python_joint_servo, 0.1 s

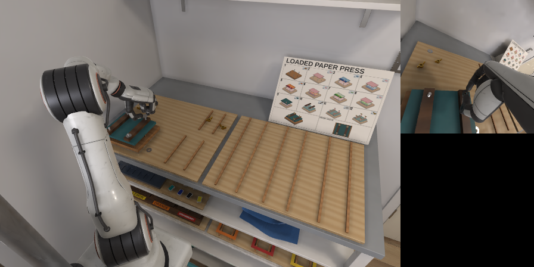R joints -45 16 101 -63 70 77, 559 314 94, 2 -1 -100, 87 -50 3, 5, tips 24 48 154, 25 84 157, 9 64 89, -14 61 79, -32 59 72. Torso joints 444. Base. Camera -103 -316 742, 66 36 -66, 44 -90 -5
arm.servo_j([-0.782, 0.272, 1.771, -1.105, 1.225, 1.346])
arm.gripper.move(0.005)
arm.move_thumb(0.024, 0.048, 0.154)
arm.move_index(0.025, 0.084, 0.157)
arm.move_middle(0.009, 0.064, 0.089)
arm.move_ring(-0.014, 0.061, 0.079)
arm.move_little(-0.032, 0.059, 0.072)
torso.move(0.444)
base.move(0.000, 0.000, 0.000)

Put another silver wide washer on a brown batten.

arm.servo_j([-0.782, 0.279, 1.772, -1.107, 1.225, 1.357])
arm.gripper.move(0.000)
arm.move_thumb(0.025, 0.057, 0.151)
arm.move_index(0.027, 0.076, 0.152)
arm.move_ring(-0.014, 0.062, 0.079)
arm.move_little(-0.031, 0.059, 0.073)
